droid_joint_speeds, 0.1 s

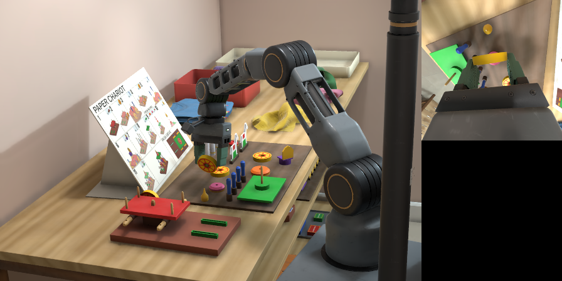R joints 26 38 80 11 70 -122, 533 -194 103, -4 23 -97, 100 3 -4, 55. Torso joints 408. Base. Camera -351 1333 815, 47 -81 -35, -87 -48 -5

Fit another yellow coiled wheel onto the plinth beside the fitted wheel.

[-0.19, 0.03, 0.32, 0.63, 0.02, -0.39, 0.46, 0.000, 0.000, 0.000, 0.00]
